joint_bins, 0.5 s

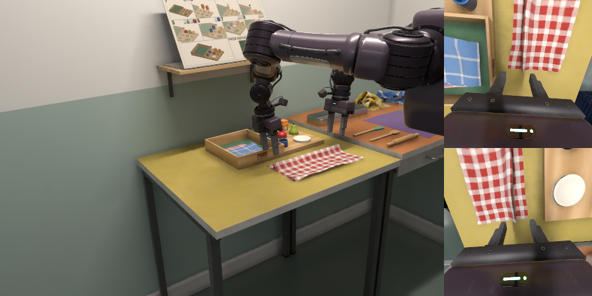R joints 98 27 -115 80 -64 16 56, 548 -127 78, -3 14 -99, 100 -3 -3, 50. L joints 100 31 -119 78 -63 20 47, 558 183 77, -4 -13 -99, -100 3 4, 50. Torso joints 703. Base. Camera -388 918 539, 81 -46 -35, -51 -86 -6

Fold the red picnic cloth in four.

123 132 128 136 134 118 131 79 123 135 130 140 136 116 133 79 128 128 128 128
